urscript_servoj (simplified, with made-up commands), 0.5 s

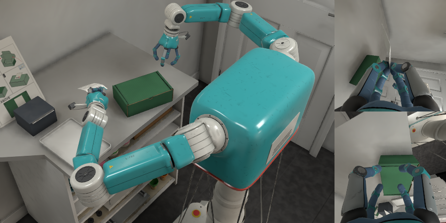R joints 78 46 -59 96 -90 88 130, 488 -130 152, 6 19 -98, -41 90 15, 53, tips 0 -33 123, 34 0 123, 0 34 123, -33 0 123. L joints 43 71 -52 114 -137 9 79, 541 205 162, 69 -68 -24, 62 38 68, 0, tips 0 5 122, 5 0 123, 0 -6 122, -6 0 122. Torso joints 471. Base. Camera -356 917 1164, 44 -56 -70, -77 -64 3
right: servoj([1.3634, 0.8029, -1.0378, 1.6687, -1.5699, 1.5409, 2.2748])
right: rq_move(147)
right: set_thumb([0.000, -0.033, 0.123])
right: set_index([0.034, 0.000, 0.123])
right: set_middle([0.000, 0.034, 0.123])
right: set_ring([-0.033, 0.000, 0.123])
left: servoj([0.7519, 1.2472, -0.9137, 1.9923, -2.3961, 0.1548, 1.3824])
left: rq_move(255)
left: set_thumb([0.000, 0.005, 0.122])
left: set_index([0.005, 0.000, 0.123])
left: set_middle([0.000, -0.006, 0.122])
left: set_ring([-0.006, 0.000, 0.122])
set_torso([0.471])
set_base([0.000, 0.000, 0.0000])

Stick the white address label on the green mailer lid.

right: servoj([1.3630, 0.8026, -1.0385, 1.6686, -1.5708, 1.5402, 2.2748])
right: set_thumb([0.000, -0.034, 0.123])
left: servoj([0.7230, 0.9828, -0.8524, 2.1170, -2.5331, 0.4052, 1.3731])
left: set_thumb([0.001, -0.015, 0.108])
left: set_index([-0.025, -0.003, 0.098])
left: set_middle([0.001, 0.022, 0.099])
left: set_ring([0.022, 0.000, 0.098])
set_base([0.000, 0.000, -0.0001])
